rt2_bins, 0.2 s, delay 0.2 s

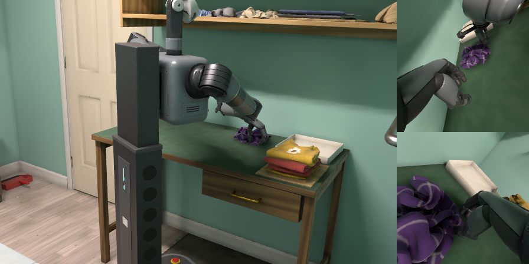R 594 79 23, 1 0 -100, 61 -79 0, 35, tips 17 21 124, 26 72 125, 6 72 124, -15 72 121. L 519 362 130, 0 0 -100, -78 63 0, 34, tips 17 -21 123, 26 -72 124, 6 -72 125, -15 -73 121. Base. Camera -755 -1310 637, 55 78 -29, 82 -57 3

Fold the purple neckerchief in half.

0 128 128 127 128 128 128 164 128 128 128 128 128 128 128 128 128 128 128 128 128 128 128 128 128 128 165 128 128 128 128 128 128 128 128 128 128 128 128 128 128 128
